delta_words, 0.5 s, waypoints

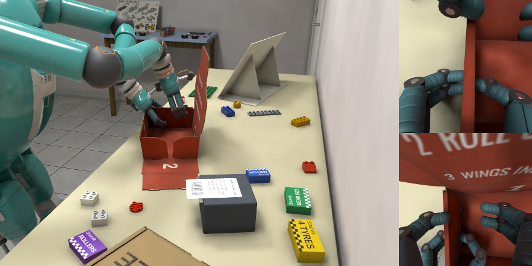R -53 425 1147, 34 92 19, 9 17 -98, 43, tips 0 -31 127, 12 29 131, -12 29 131. L -111 481 1176, 65 76 7, 8 3 -100, 4, tips 0 13 129, 12 -8 130, -12 -7 130. Base. Camera 498, 0 40 92, 100 -1 0

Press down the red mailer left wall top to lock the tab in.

R down 20 near 11 tipnear 2 close 1t500501506i500500500m500500500 L down 6 near 1 tipright 1 close 3t500487491i500511494m500512492 B500500500
